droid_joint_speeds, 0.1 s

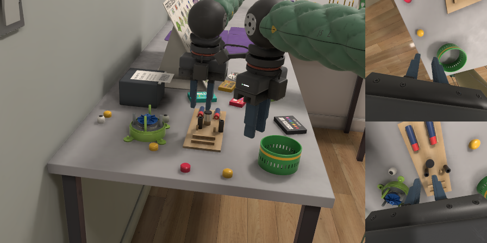R joints 87 31 -94 101 -95 85 -3, 764 -34 76, 1 0 -100, -96 28 0, 27. L joints 93 49 -98 118 89 -84 25, 675 173 117, 0 0 -100, -69 -72 0, 27. Torso joints 617. Camera 863 858 474, -6 -89 -45, -100 4 4

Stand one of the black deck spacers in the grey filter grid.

[0.00, 0.00, 0.00, 0.01, 0.00, 0.00, 0.01, 0.76, 0.00, 0.00, 0.00, 0.00, 0.00, 0.00, 0.00, 0.75, 0.000]
